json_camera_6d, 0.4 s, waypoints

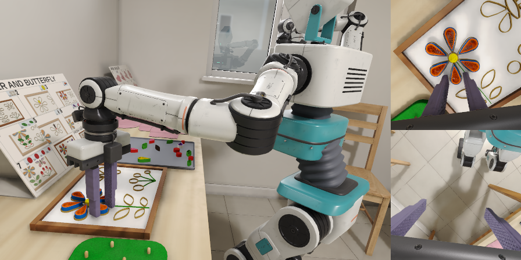R 376 -206 1159, -9 96 28, -75 12 -65, 128. L -211 173 565, -9 96 28, 48 -21 85, 32. Base. Camera 370, 9 -96 -28
{"right": {"position": [0.376, -0.206, 1.159], "rotation": [0.653, 0.270, -0.708, -0.752, 0.120, -0.648], "gripper": 0.128}, "left": {"position": [-0.211, 0.173, 0.565], "rotation": [-0.873, -0.208, 0.442, 0.481, -0.207, 0.852], "gripper": 0.032}, "base": [0.000, 0.000, 0.000]}

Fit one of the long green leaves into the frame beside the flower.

{"right": {"position": [0.376, -0.206, 1.159], "rotation": [0.653, 0.270, -0.708, -0.752, 0.120, -0.648], "gripper": 0.128}, "left": {"position": [-0.211, 0.169, 0.564], "rotation": [-0.873, -0.209, 0.442, 0.481, -0.209, 0.852], "gripper": 0.030}, "base": [0.000, 0.000, 0.000]}
